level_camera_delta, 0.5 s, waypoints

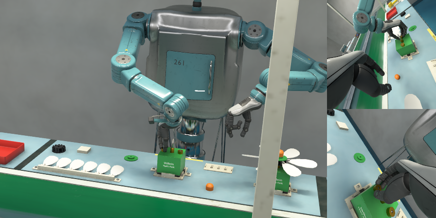R 34 711 1715, -1 100 0, -15 0 99, 12, tips 13 34 123, 23 61 125, 6 60 124. L 286 607 1617, 0 100 -1, 97 0 25, 16, tips 15 -25 124, 16 -68 125, 7 -44 74. Base. Camera 810, 1 31 95, 100 -5 0

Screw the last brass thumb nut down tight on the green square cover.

R500500501501612499488t504516495i499493498m500494498 L500500500500500500499t500500500i500500500m500500500 B500500500
